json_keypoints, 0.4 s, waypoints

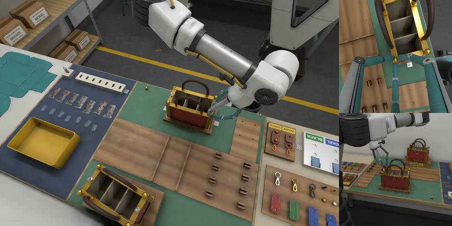R 392 -135 137, 6 -40 -91, -80 53 -28, 11, tips 0 -12 199, 10 6 199, -11 6 199. Base. Camera 773 -84 740, -44 -28 -86, -49 87 -4
{"arm": {"points": [384.5, -87.3, 246.8, 404.0, -143.4, 141.4, 379.4, -127.0, 132.6], "thumb": [0.0, -12.0, 198.6], "index": [9.6, 6.0, 199.0], "middle": [-10.7, 5.6, 198.7]}, "base": [0.0, 0.0, 0.000]}

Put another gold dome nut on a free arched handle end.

{"arm": {"points": [385.0, -88.3, 246.2, 394.5, -145.5, 140.7, 390.5, -127.7, 132.6], "thumb": [0.0, -5.2, 196.5], "index": [1.7, -0.7, 195.9], "middle": [-1.9, -0.6, 195.3]}, "base": [0.0, 0.2, 0.000]}
